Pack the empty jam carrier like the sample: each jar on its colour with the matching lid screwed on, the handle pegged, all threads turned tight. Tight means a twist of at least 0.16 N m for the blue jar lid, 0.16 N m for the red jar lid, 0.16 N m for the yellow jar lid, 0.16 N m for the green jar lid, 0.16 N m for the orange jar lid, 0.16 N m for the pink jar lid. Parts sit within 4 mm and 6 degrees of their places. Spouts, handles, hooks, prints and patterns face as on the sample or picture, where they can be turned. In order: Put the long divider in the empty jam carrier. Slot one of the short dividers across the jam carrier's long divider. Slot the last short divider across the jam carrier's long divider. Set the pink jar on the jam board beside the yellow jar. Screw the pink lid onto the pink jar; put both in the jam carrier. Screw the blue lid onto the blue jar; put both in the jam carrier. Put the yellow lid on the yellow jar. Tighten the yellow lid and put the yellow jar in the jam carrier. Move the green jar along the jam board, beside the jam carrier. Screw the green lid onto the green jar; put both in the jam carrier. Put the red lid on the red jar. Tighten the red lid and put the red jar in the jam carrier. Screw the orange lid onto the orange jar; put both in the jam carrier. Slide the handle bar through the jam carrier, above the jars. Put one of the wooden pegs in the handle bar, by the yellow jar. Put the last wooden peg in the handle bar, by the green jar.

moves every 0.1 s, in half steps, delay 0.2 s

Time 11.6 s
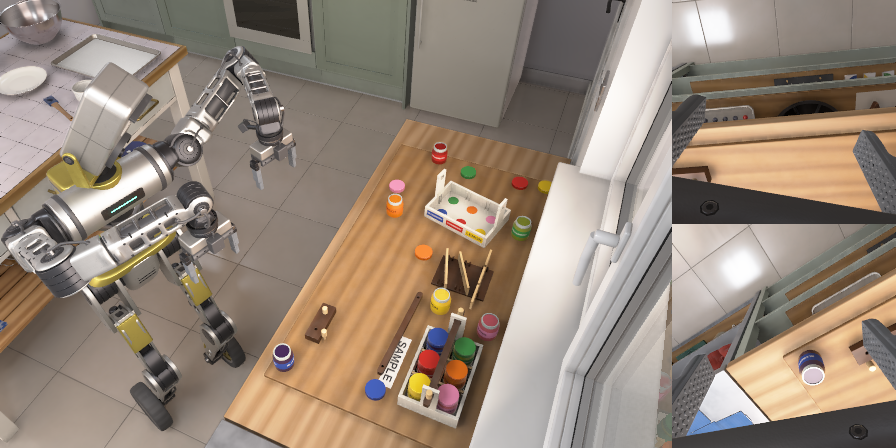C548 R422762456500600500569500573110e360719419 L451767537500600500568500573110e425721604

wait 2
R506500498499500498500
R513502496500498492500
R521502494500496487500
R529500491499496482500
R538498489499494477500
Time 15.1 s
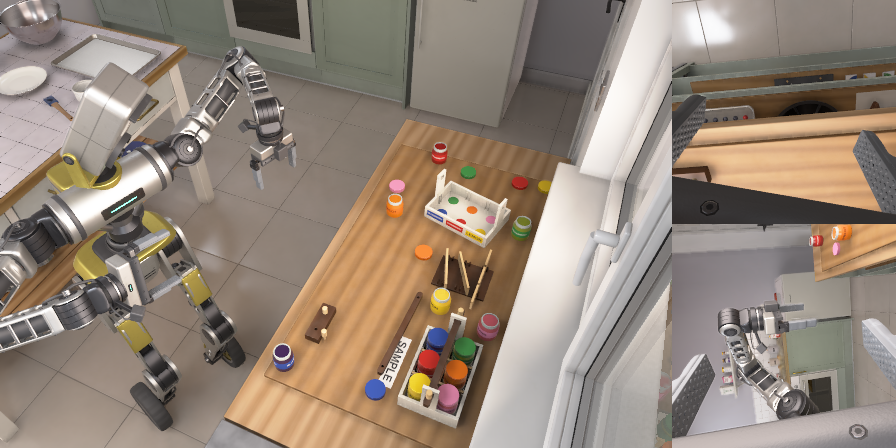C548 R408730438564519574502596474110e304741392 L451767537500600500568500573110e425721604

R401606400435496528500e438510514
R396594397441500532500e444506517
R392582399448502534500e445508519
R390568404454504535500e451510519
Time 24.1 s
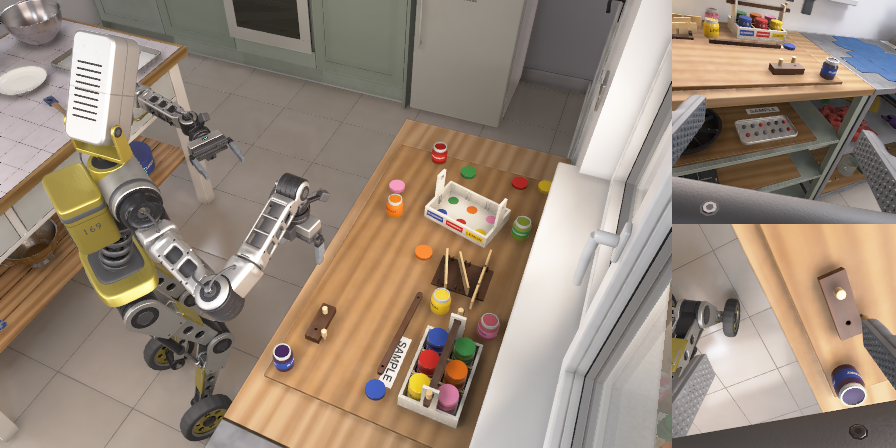C548 R470777478500600500582500442110e432747421 L409781562559517421420500440110e314761641

B512500499
B522500500
B531500500
B540500500
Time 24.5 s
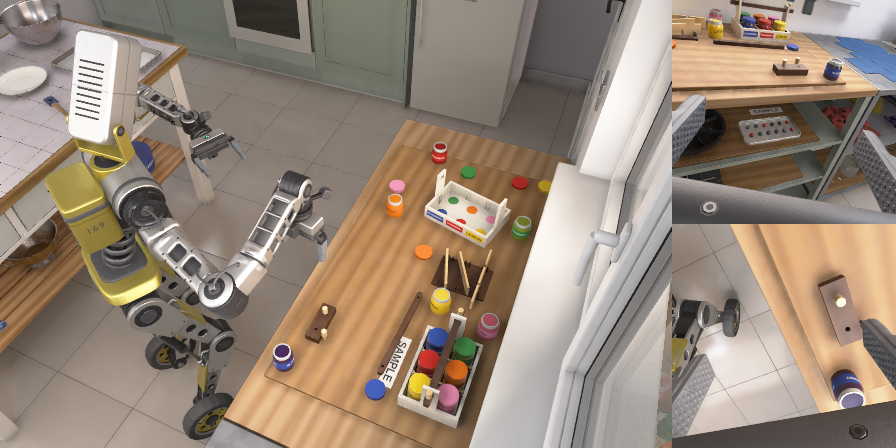C548 R472777480500600500582500443110e435747423 L411781564560517422421500439110e315761642

B547500500
B554500500
B559500500
B563500500
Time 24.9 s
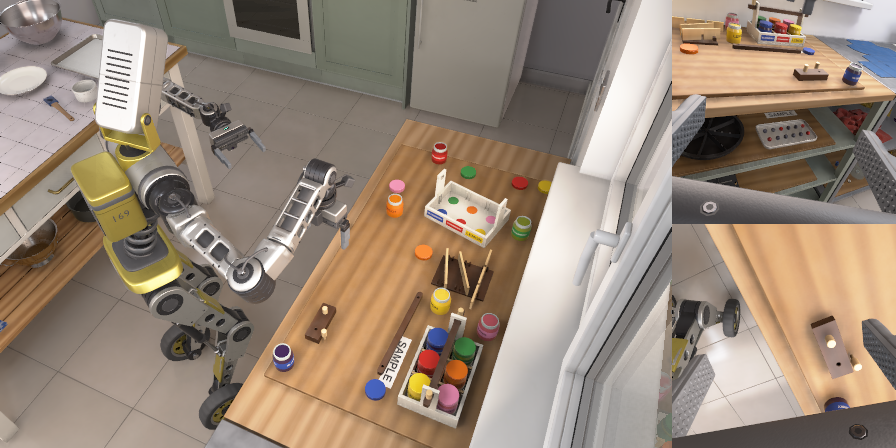C548 R485777490500600500582500443110e448747433 L424781574560517422421500439110e329761651

B566500500
B568500499
B568500499
B567500500
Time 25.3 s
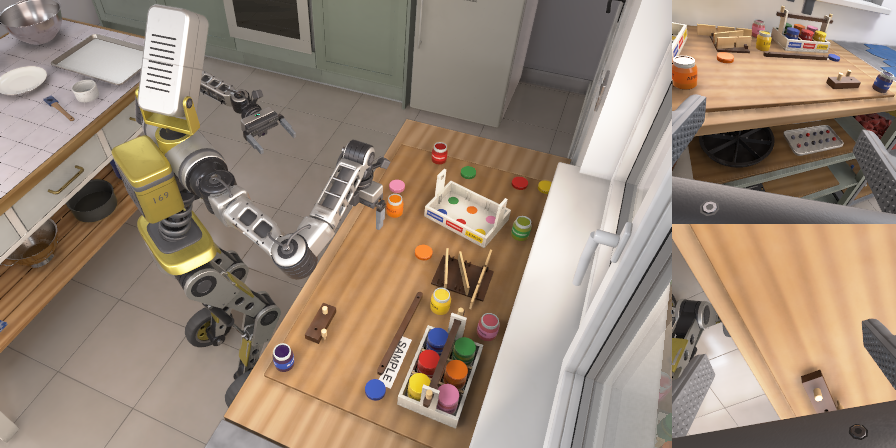C548 R508777506500600500582500443110e471747449 L446781590560517422421500439110e351761667

B565500500
B561500500
B556500500
B551500500
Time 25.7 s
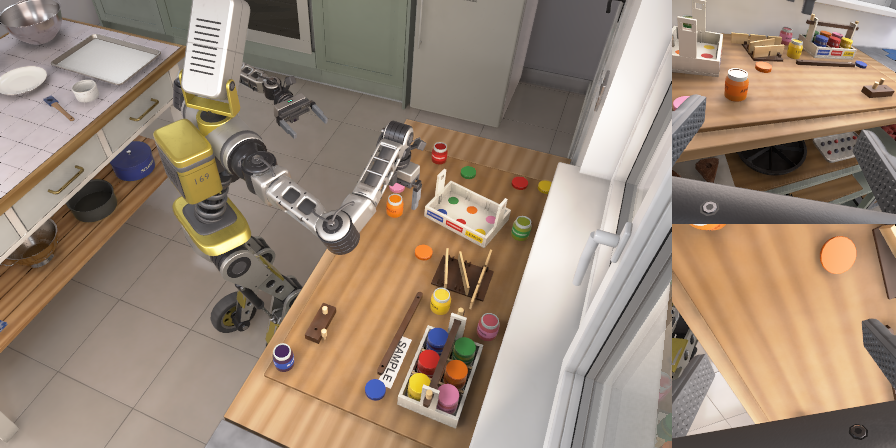C548 R532777523500600500582500443110e495747466 L471781607560517422421500439110e375761685

B544500500
B536500500
B527500499
B519500499
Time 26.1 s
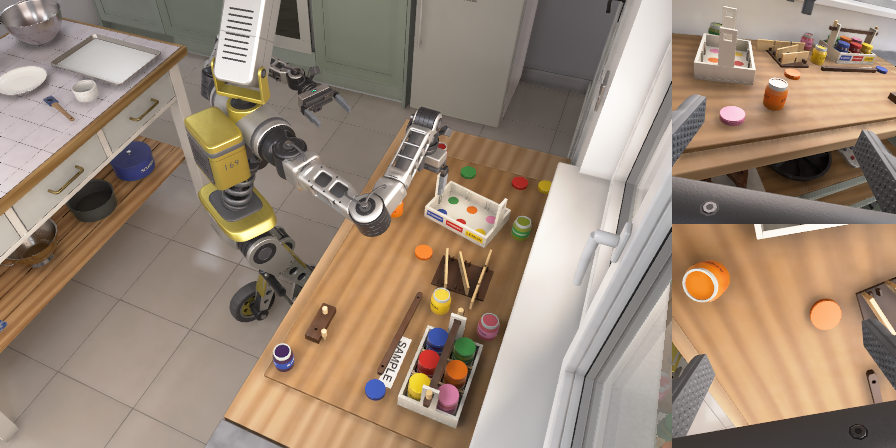C548 R552778537500600500582500443110e513747479 L491781622560517422421500439110e394761698

B509500500
hold
hold
hold
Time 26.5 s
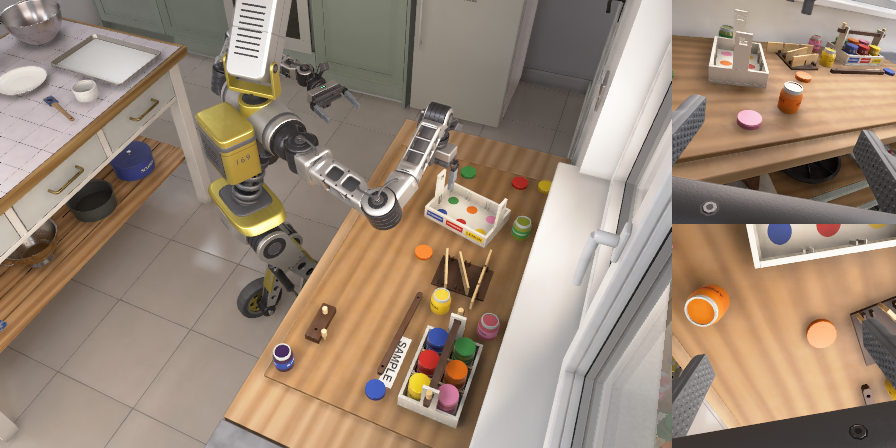C548 R558778541500600500582500443110e520747484 L497781625560517422421500439110e402761703

hold
L500500500
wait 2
R501502498500500500460 L500500500500500500480
R509508481500498500460
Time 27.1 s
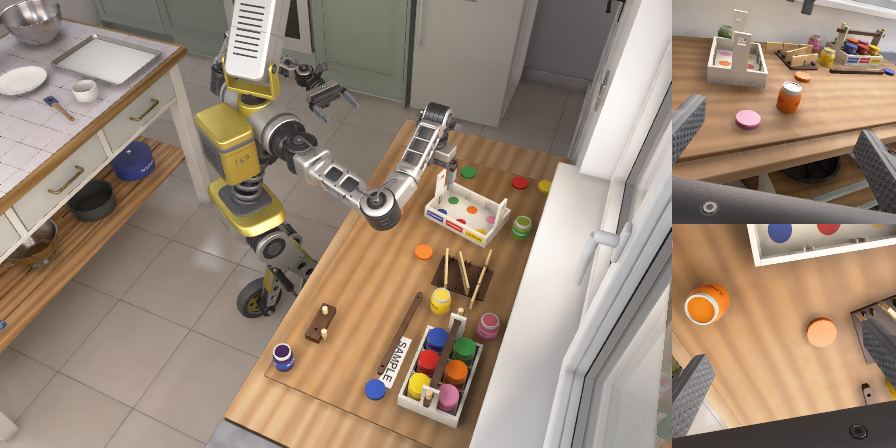C548 R557777541500600500582500443110e520747484 L496781625560517422421500439110e401761703

R521514458500498500464
R535526429500496500500
R545536407500494500500
R550538395500492500500
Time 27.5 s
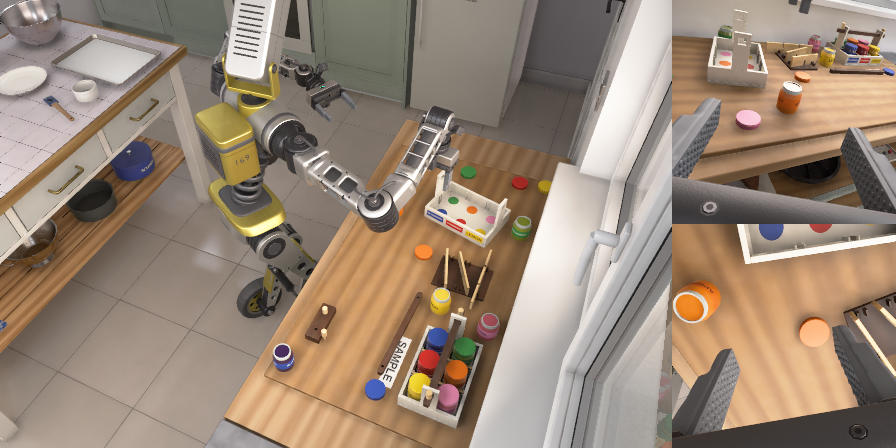C548 R560779537500600500583500444070e518747482 L496781625560517422421500439090e401761703

R552538395500492500500
R550538395500492500500
R550538395499492498500
R552538395499492498500
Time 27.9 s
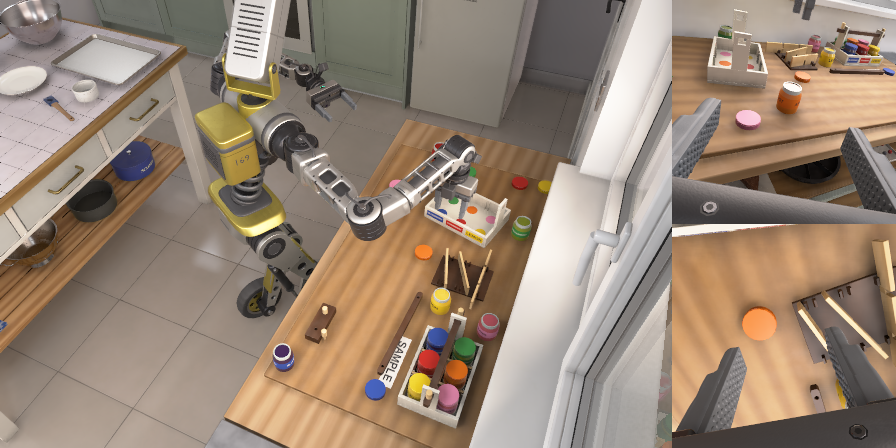C548 R570787515500600500585500448060e511748477 L496781625560517422421500439090e401761703

R551538399499494498500
R543532414499494498500
R536526431499494498500
R526518453
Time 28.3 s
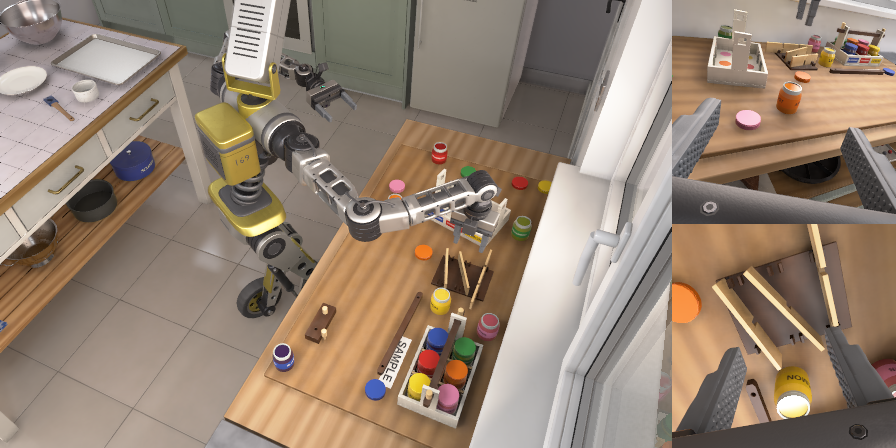C548 R581796492500600501588501453060e511748477 L496781625560517422421500439090e401761703

R517510472498498501500
R507504488
hold
hold
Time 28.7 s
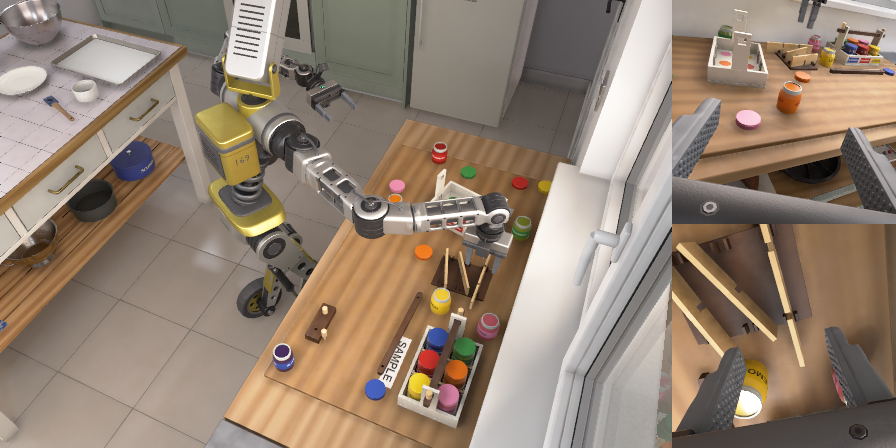C548 R587800480500600500590500455060e515748480 L496781625560517422421500439090e401761703

hold
R508514514500498500464
R514528527
R517546535500496500500
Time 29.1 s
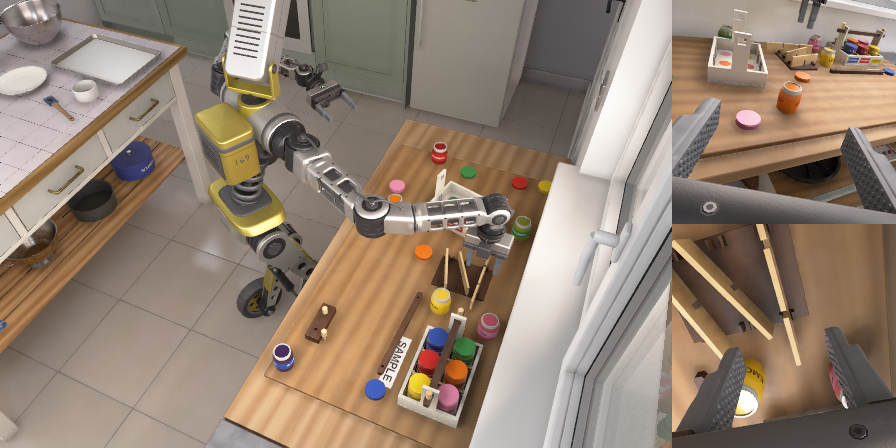C548 R587800480500600500590500456060e515748480 L496781625560517422421500439090e401761703

R516560533
R511562522
R505556509
R501546502501498498500
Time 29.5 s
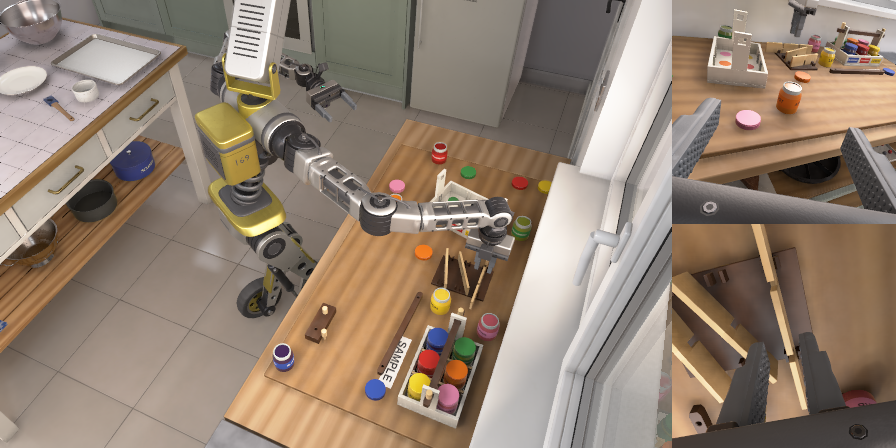C548 R591811487500600500591500458024e519750483 L496781625560517422421500439090e401761703

R500534500
R500522500500500500500
R501514502
R500508500
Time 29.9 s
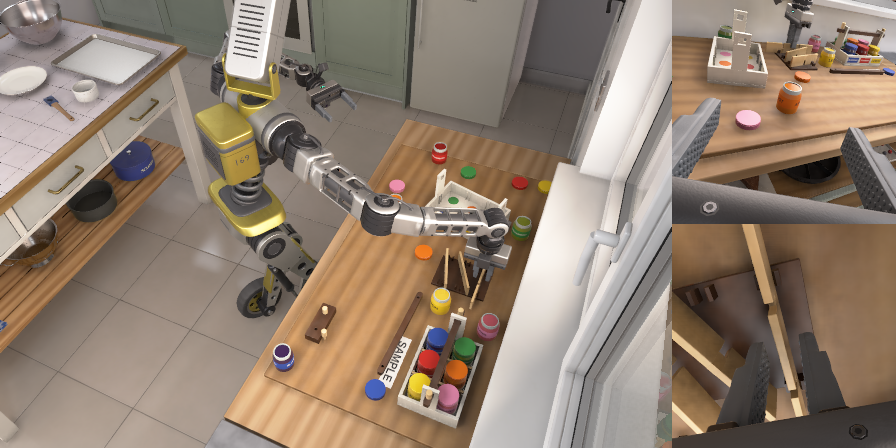C548 R591820487500600500591500458024e520751484 L496781625560517422421500439090e401761703

hold
hold
R500498500500500500476
hold
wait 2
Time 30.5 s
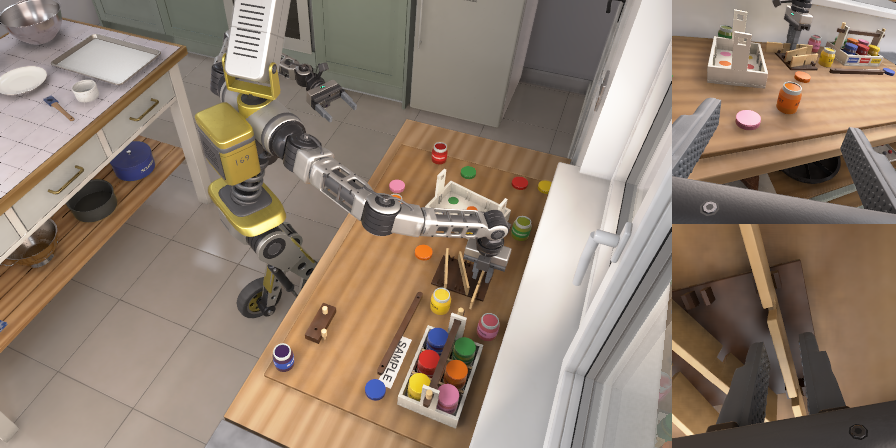C548 R591822488500600500591500458024e520752484 L496781625560517422421500439090e401761703

hold
hold
hold
hold
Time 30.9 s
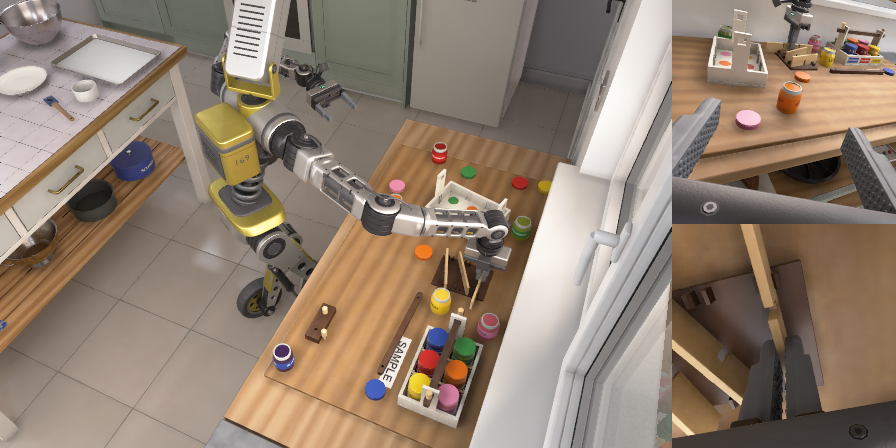C548 R591822488500600500591500458005e520752484 L496781625560517422421500439090e401761703

R500494500
R500486500
R500478500
R501472502
R500464500500498500500
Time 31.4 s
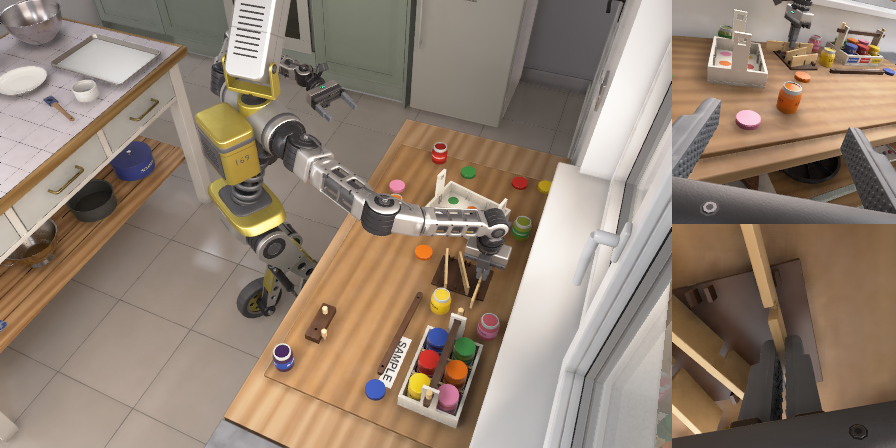C548 R591820487500600500591500458005e520752484 L496781625560517422421500439090e401761703

R498454501500494500500
R499428511500482500500
R501404525500466500500
R500402550500458500500
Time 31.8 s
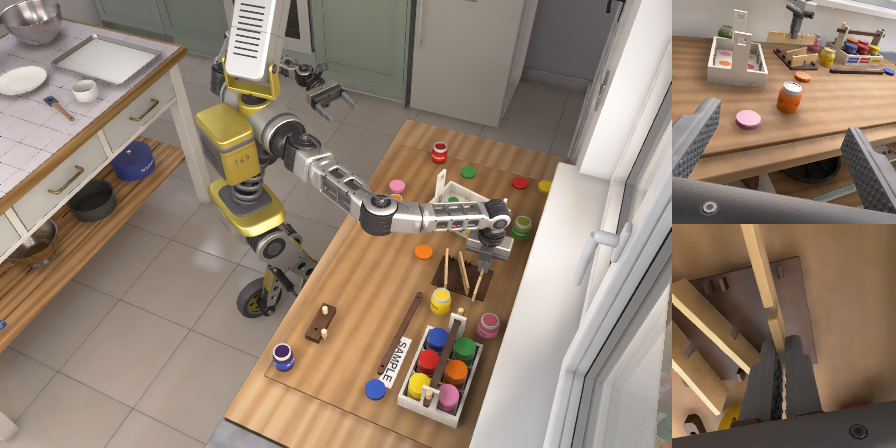C548 R591810488500600500592500462005e519750483 L496781625560517422421500439090e401761703

R500414575501456502500
R500436598499456502500
R500460613498456501500
R499480621500456500500
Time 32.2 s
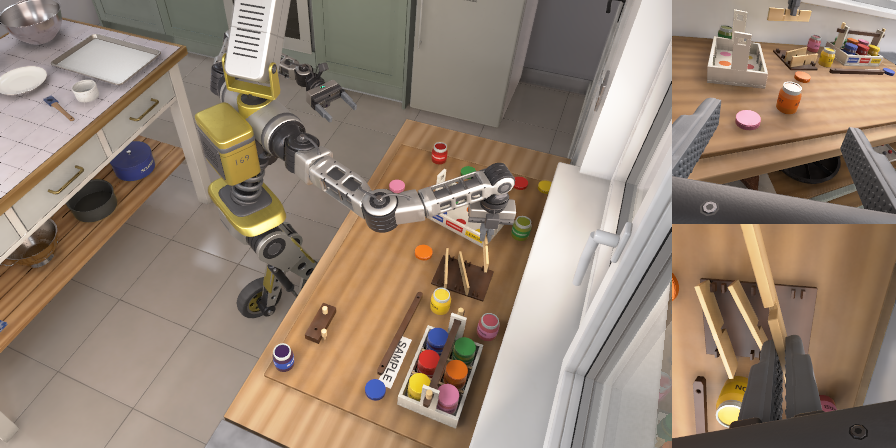C548 R591790501500600500600500492005e521749485 L496781625560517422421500439090e401761703

R499492621502456499500
R499500621502456499500
R500502619501456502500e538498551
R500500604501462502500
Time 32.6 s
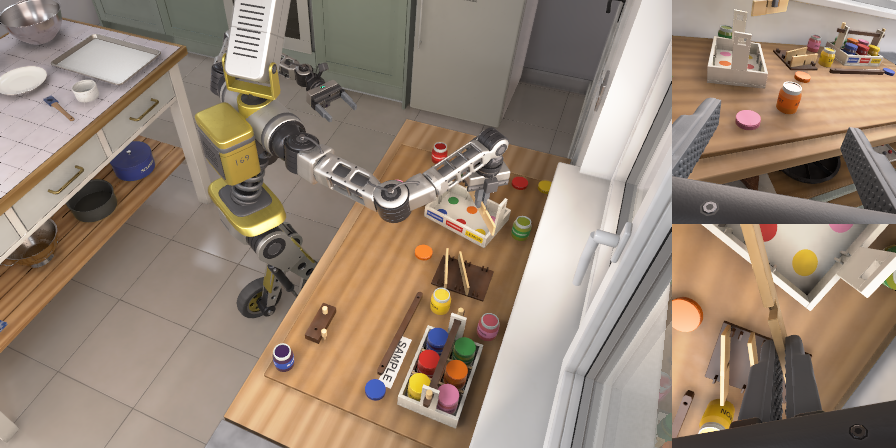C548 R591786527501600500597500526005e528749493 L496781625560517422421500439090e401761703

R500500585502470499500
R498502557502480499500
R500500534500488500500
R500500515500494500500
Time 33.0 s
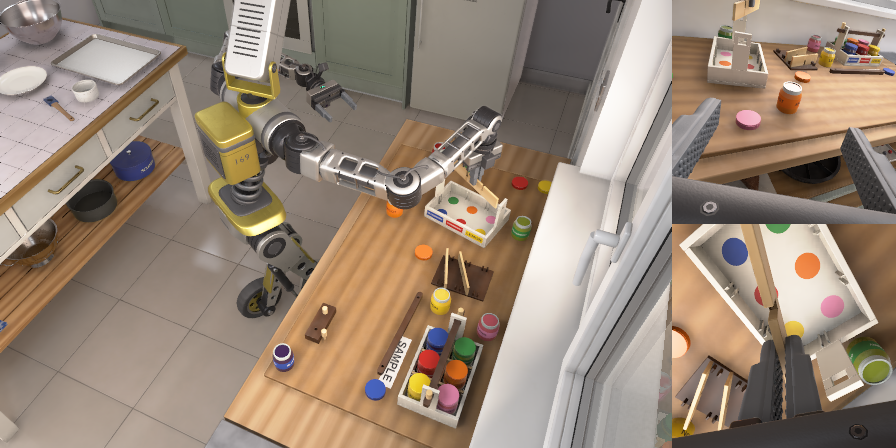C548 R591786548500600500586500551005e535749504 L496781625560517422421500439090e401761703

hold
R500500500
hold
R500502500500498500500
R500520500500486500500
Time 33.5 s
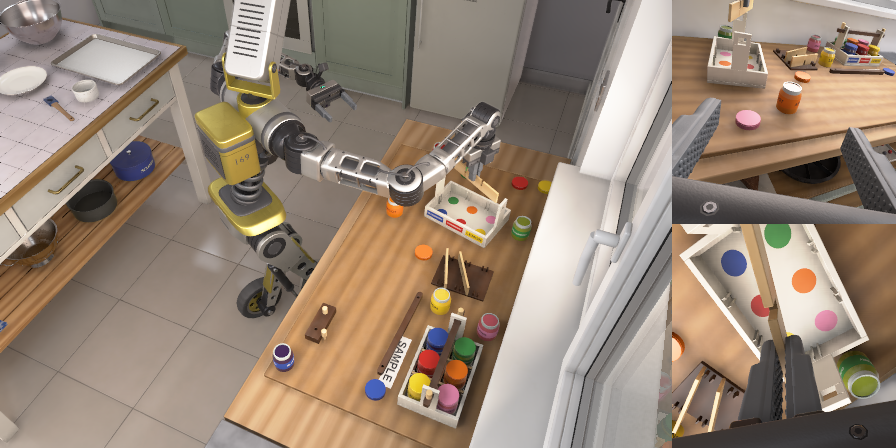C548 R591786551500600500584500554005e537749506 L496781625560517422421500439090e401761703

R499544498500474500500
R499570498500466500500
R498584499500464500500
R498578499500474500500
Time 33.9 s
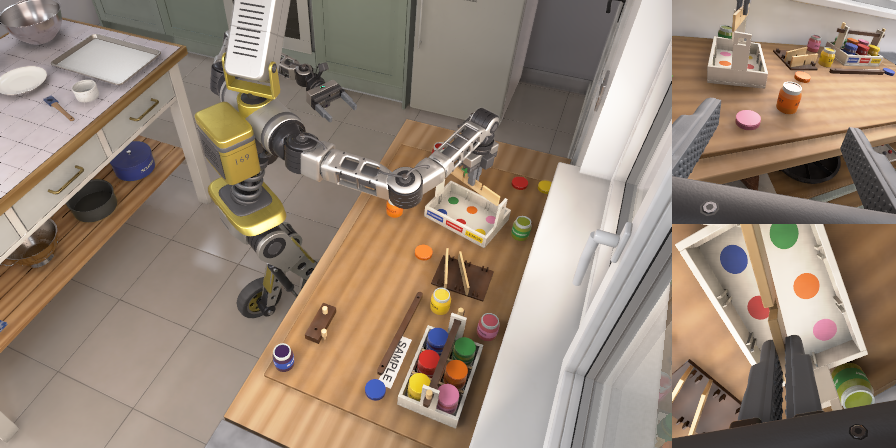C548 R590793551500600500576500565005e536751506 L496781625560517422421500439090e401761703

R500560500500486500500
R500540500500494500500
R500524500
R500512500
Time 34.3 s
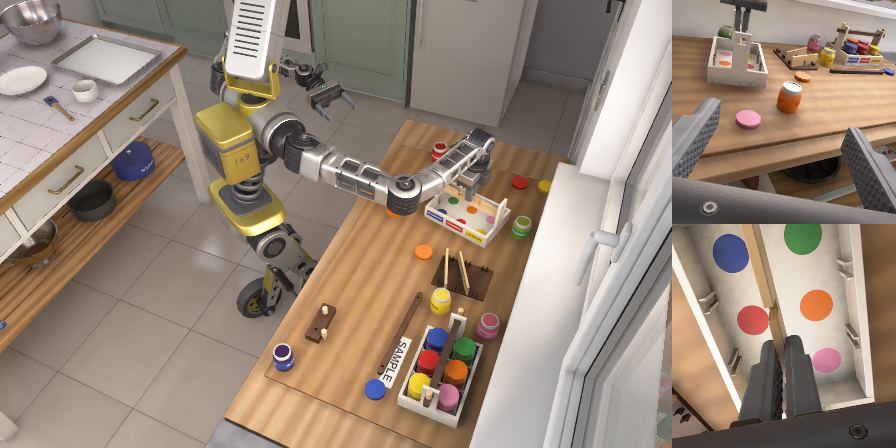C548 R590808551500600500564500577005e535755504 L496781625560517422421500439090e401761703

hold
hold
hold
R500510500
R500522500
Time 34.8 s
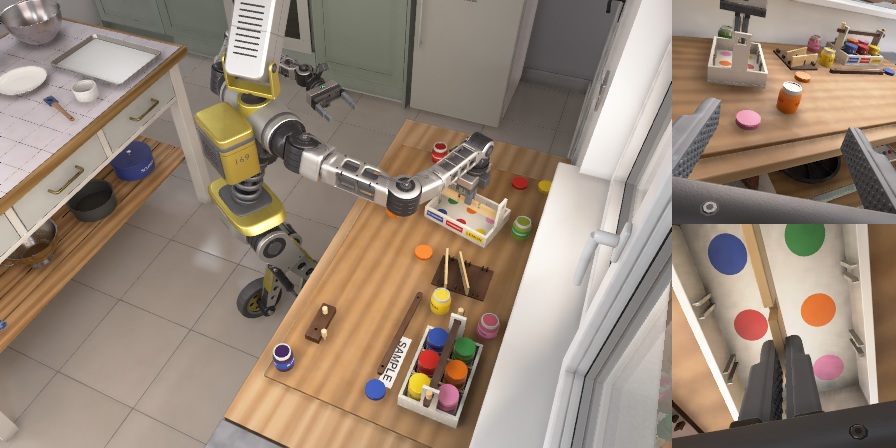C548 R590811551500600500564500577005e535756504 L496781625560517422421500439090e401761703

R500530500
R500532500
R500530500
R500528500
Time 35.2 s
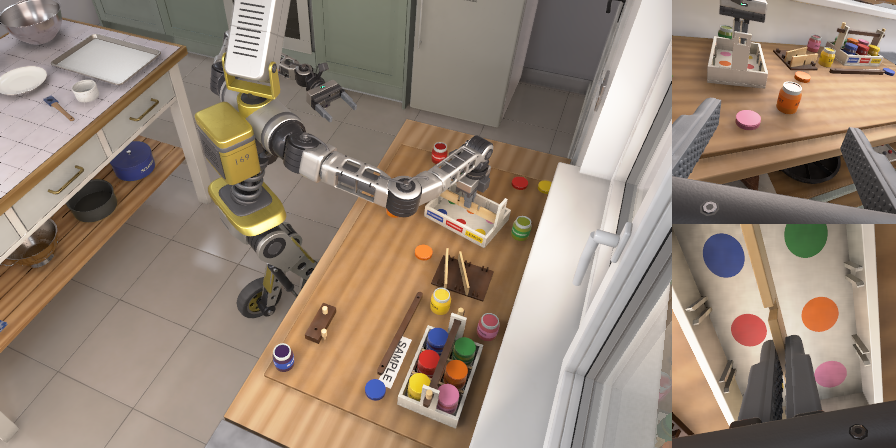C548 R590814551500600500564500577005e535757505 L496781625560517422421500439090e401761703

R500522500
R500514500
R500506500
hold
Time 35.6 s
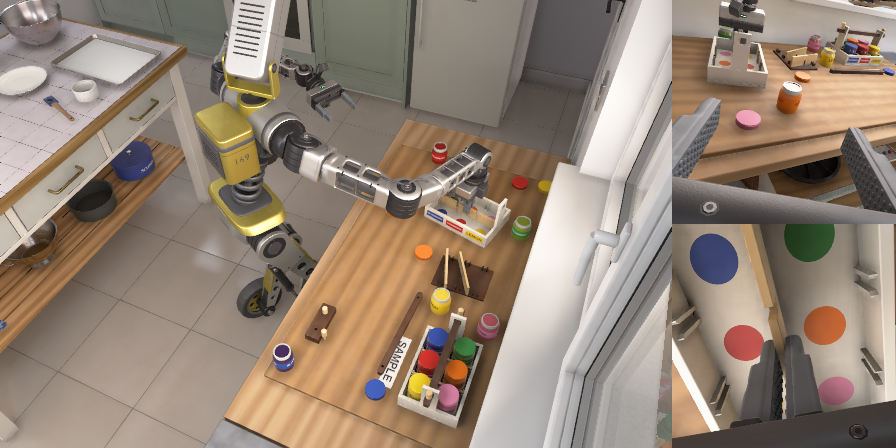C548 R590820551500600500564500577005e535759505 L496781625560517422421500439090e401761703

hold
R500500500500500500515
hold
hold
hold
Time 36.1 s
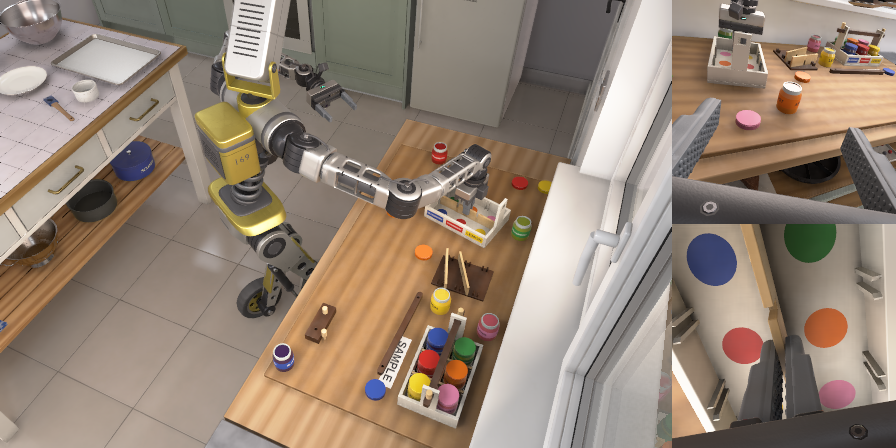C548 R590822551500600500564500577013e535759505 L496781625560517422421500439090e401761703

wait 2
R500482500
R499460498500502500500
R494434487500520500500
R487418470500538500540
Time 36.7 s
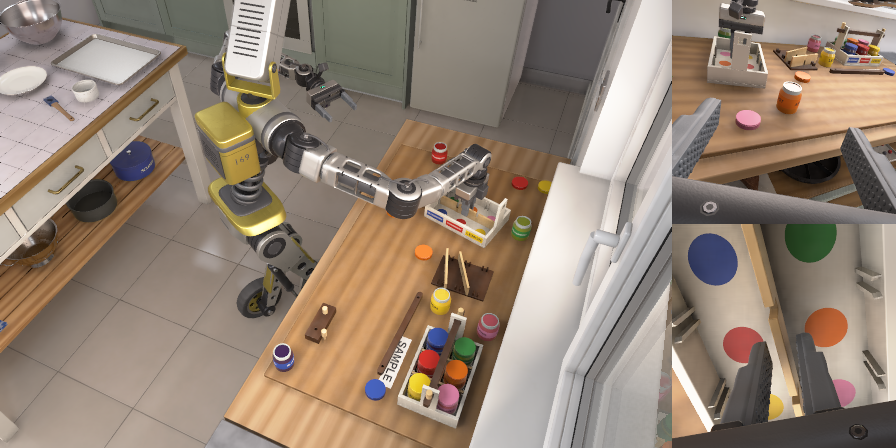C548 R590820551500600500564500577020e535759505 L496781625560517422421500439090e401761703

R474424441500550500500
R462442413500556500500
R455466397500558500500
R453484391500558500500
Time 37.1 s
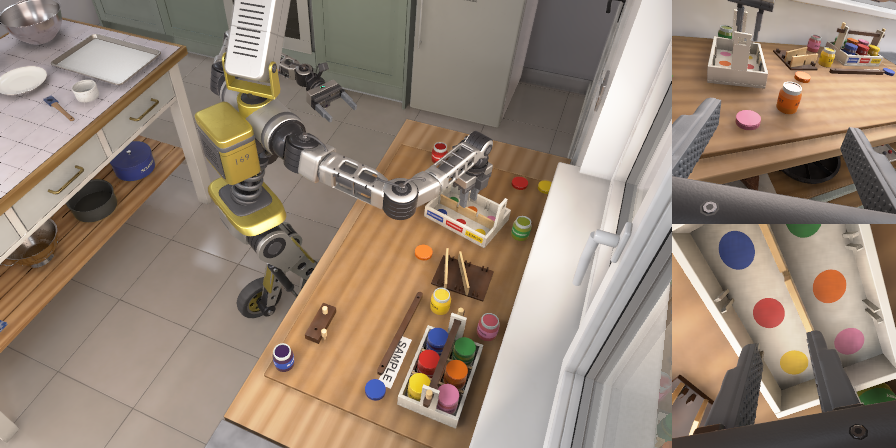C548 R588806547500600500577500563034e532754498 L496781625560517422421500439090e401761703

R452494389501556502500
R453498391501554502500e425478439
R459500406500548500500e434484453
R466502422500540500500e446492466
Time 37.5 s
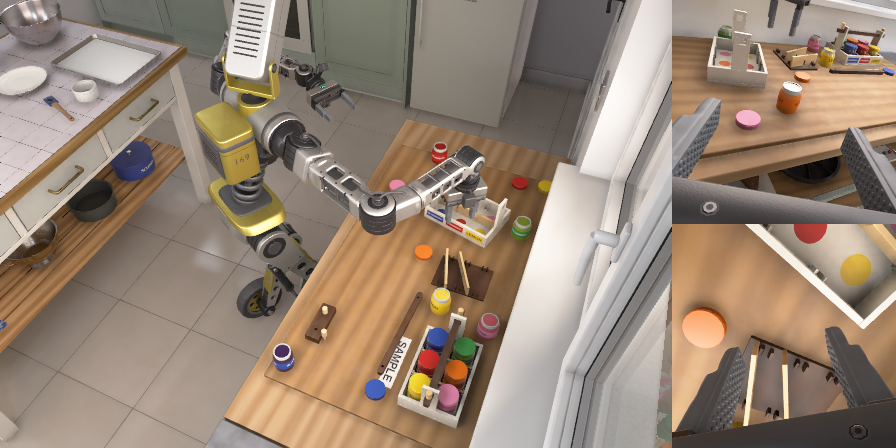C548 R577800521500600500598500519060e516748481 L496781625560517422421500439090e401761703

R476502447500528500500e463490480
R486500469500516500500e478496488
R494500485498508501500e493500496
Re500500500
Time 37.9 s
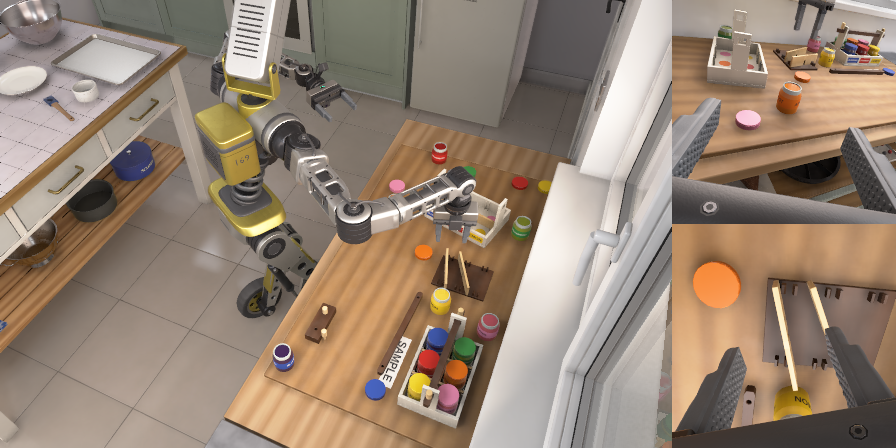C548 R570800504501600500599500490060e503745473 L496781625560517422421500439090e401761703

R500500500
hold
R500504500500500500464
R500526500
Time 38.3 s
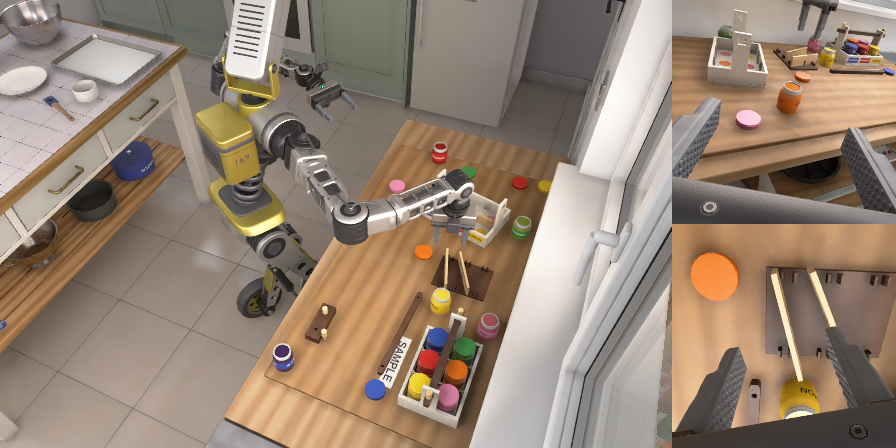C548 R568800501500600500599500485060e502745472 L496781625560517422421500439090e401761703

R502548499
R502566499501498502500
R500572500
R500564500
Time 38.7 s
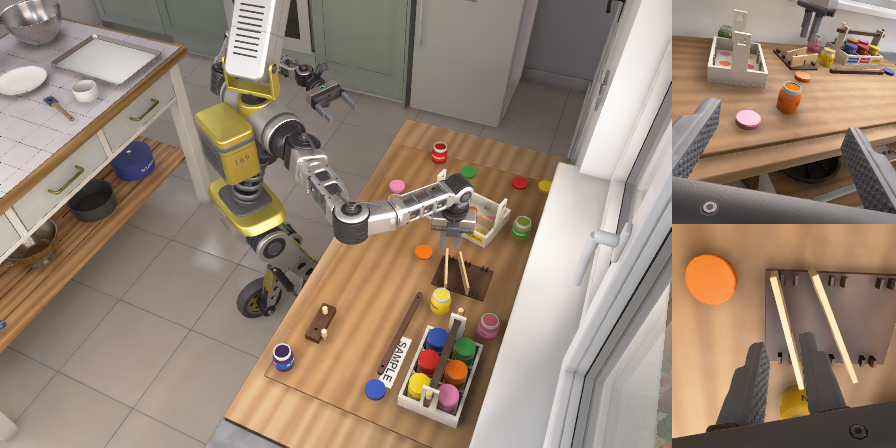C548 R569805501500600500599500484024e503745472 L496781625560517422421500439090e401761703

R500548500
R500532500
R500520500
hold
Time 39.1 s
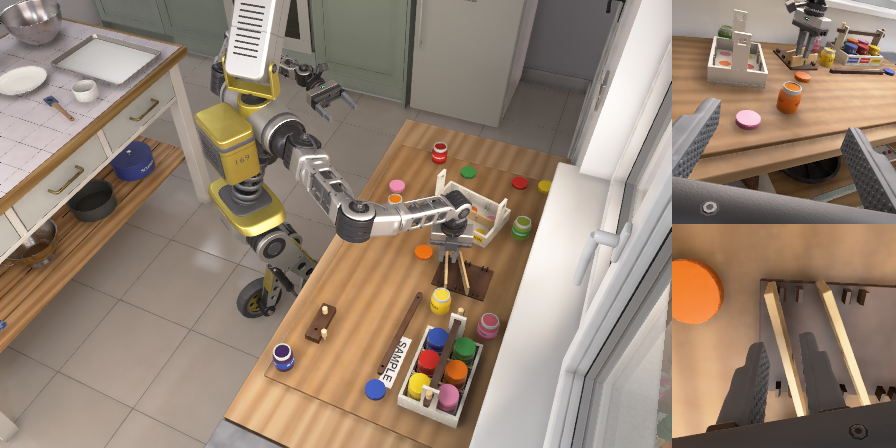C548 R569818501499600500599501485024e505745474 L496781625560517422421500439090e401761703

R500502500
R500500500499500498476
hold
hold
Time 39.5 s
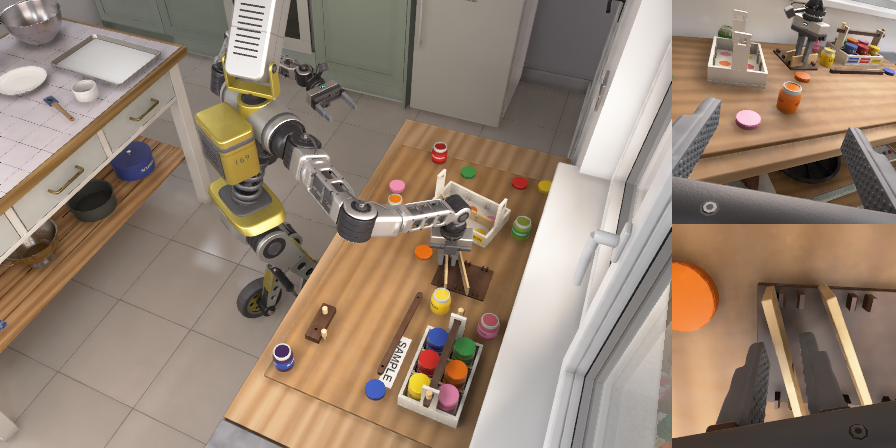C548 R569822501500600500599500485024e506746474 L496781625560517422421500439090e401761703

hold
hold
hold
R500492500
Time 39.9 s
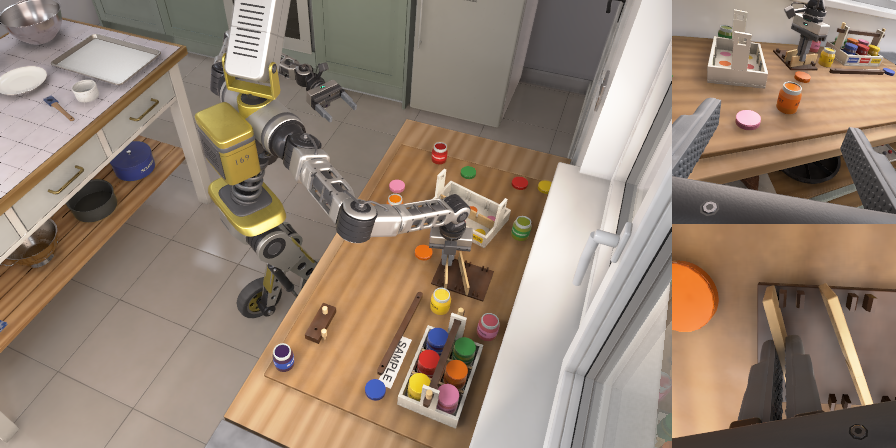C548 R569822501500600500599500485005e505745474 L496781625560517422421500439090e401761703

R500486500
R500478500
R500472500
R500464500
R503456503501504502500
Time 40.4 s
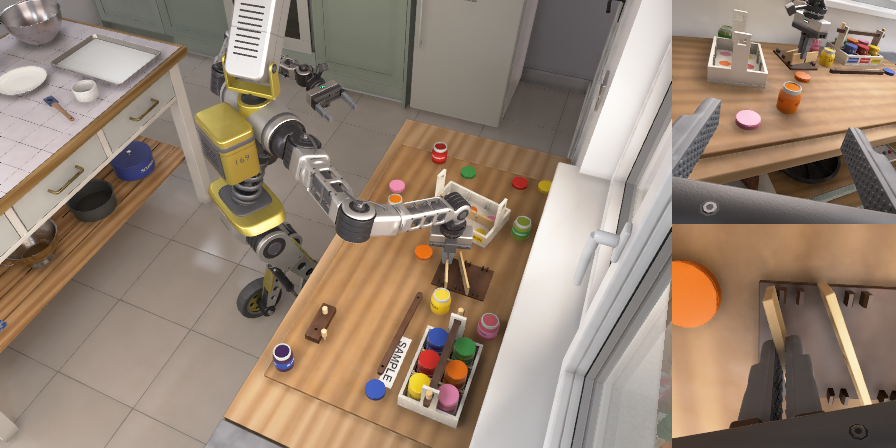C548 R569819501500600500599500485005e505745473 L496781625560517422421500439090e401761703

R515442523501512502500
R531432547500522500500
R547444574500528500500
R559466593500530500500
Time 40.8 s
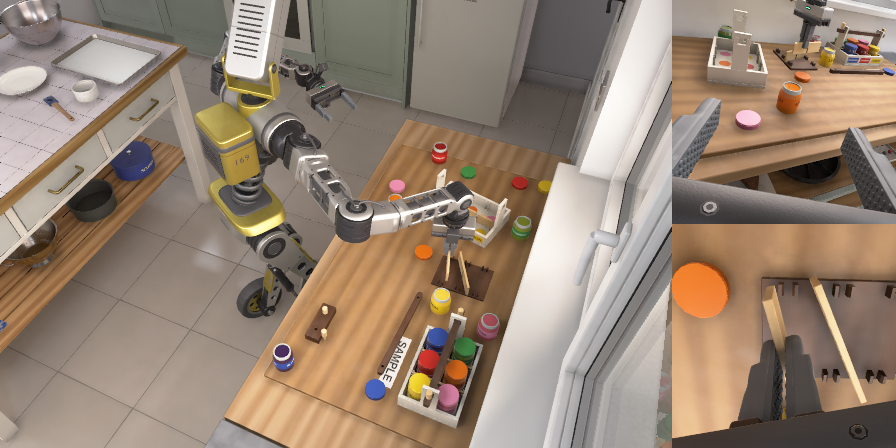C548 R570809503500600500598500481005e505745474 L496781625560517422421500439090e401761703

R566484601500530500500
R568494601500528500500
R565498600499528498500
R562500596499528498500e566510589
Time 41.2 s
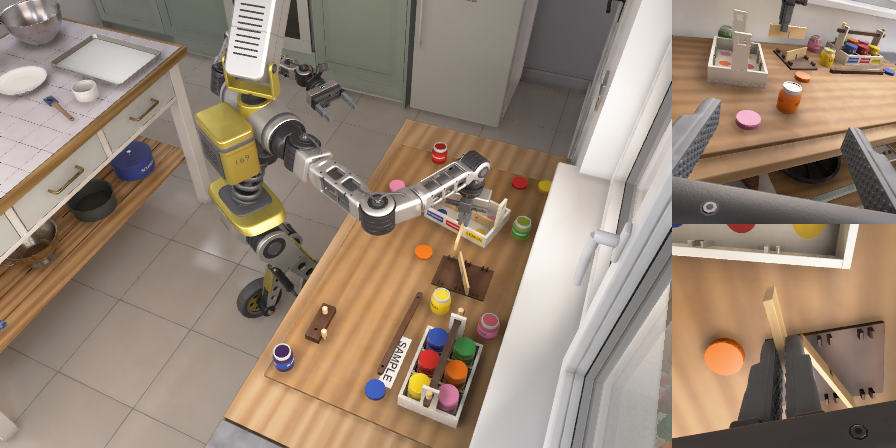C548 R580800519500600500593500463005e521750485 L496781625560517422421500439090e401761703

R555500586499524498500e555502586
R544500570499520498500e541502575
R531500547500514500500e525502555
R518500526500508500500e514500533
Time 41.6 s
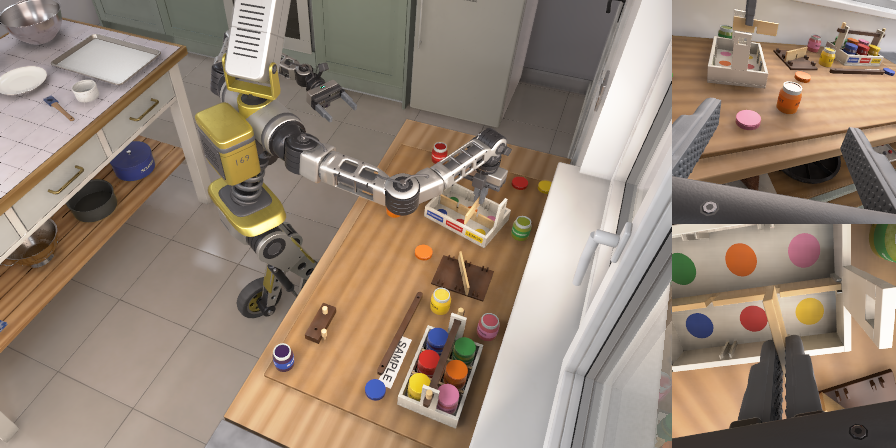C548 R596800543500600500582500442005e535753504 L496781625560517422421500439090e401761703

R508500512e506496515
hold
hold
hold
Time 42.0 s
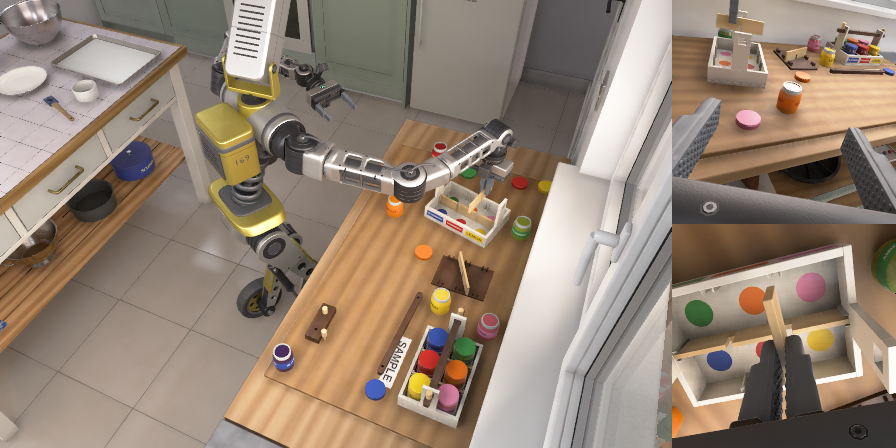C548 R600800550499600500577500436005e539752513 L496781625560517422421500439090e401761703

hold
R499520498
R499540498
R499548498
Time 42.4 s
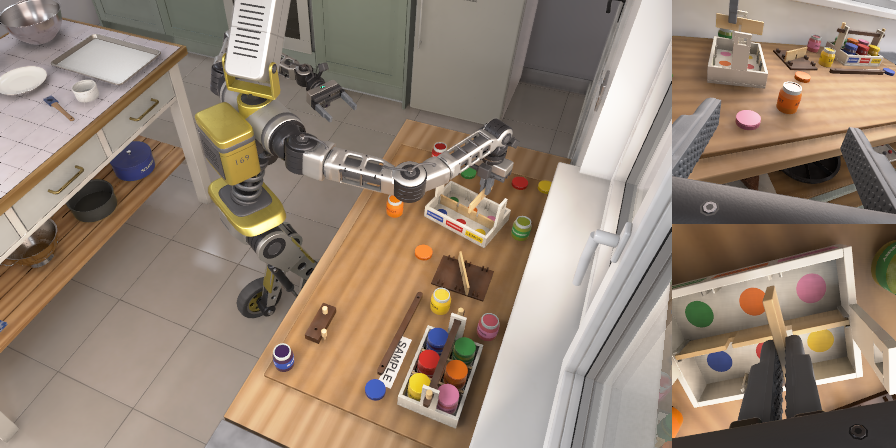C548 R600800550500600500577500436005e539752513 L496781625560517422421500439090e401761703

R499542498499500498500
R500530500
R500518500
R500508500
